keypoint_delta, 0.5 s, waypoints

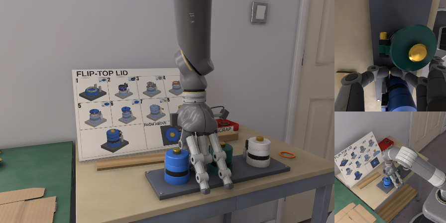R 73 284 567, 2 100 -7, 34 -7 -94, 2, tips 0 -15 158, 30 109 169, 0 10 161, -30 112 167. Base. Camera 303, 0 22 97, 100 0 0

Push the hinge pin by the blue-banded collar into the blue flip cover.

R495475517511498466508494475t500503498i500504496m500495498r500502499 B500500500
